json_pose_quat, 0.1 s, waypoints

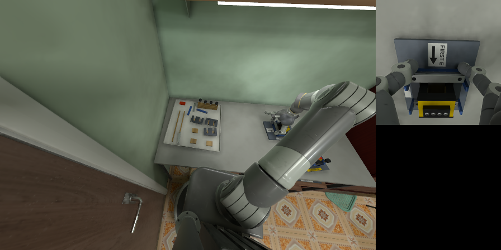R 615 -329 52, 2 1 -100, 98 19 2, 68, tips 0 -47 176, 30 124 158, 0 44 178, -30 124 157. Base. Camera 7 173 835, 52 13 -85, 24 -97 0
{"arm": {"position": [0.615, -0.329, 0.052], "rotation": [0.003, 0.636, 0.771, 0.010], "gripper": 0.068, "thumb": [0.000, -0.047, 0.176], "index": [0.030, 0.124, 0.158], "middle": [0.000, 0.044, 0.178], "ring": [-0.030, 0.124, 0.157]}, "base": [0.000, 0.000, 0.000]}

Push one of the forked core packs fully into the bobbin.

{"arm": {"position": [0.616, -0.337, 0.052], "gripper": 0.070, "thumb": [0.000, -0.048, 0.176], "index": [0.030, 0.125, 0.157], "middle": [0.000, 0.046, 0.178]}}
